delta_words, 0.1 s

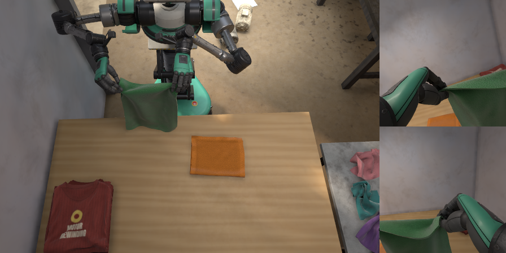R -281 943 578, 62 62 -48, -33 -36 -87, 0, tips 14 37 125, 22 51 126, 4 50 126, -13 47 122, -28 49 110. L -60 945 582, -22 82 -53, -15 51 85, 0, tips 16 -39 125, 22 -54 127, 4 -54 127, -13 -47 122, -28 -49 109. Base. Camera 2176, 0 92 40, 100 0 0

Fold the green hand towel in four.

R right 0 tipaway 0t503519493i498490496m501495498r500501500l500500500 L right 0 close 1t501481493i498513495m501508496r500500500l500500500 B500500500
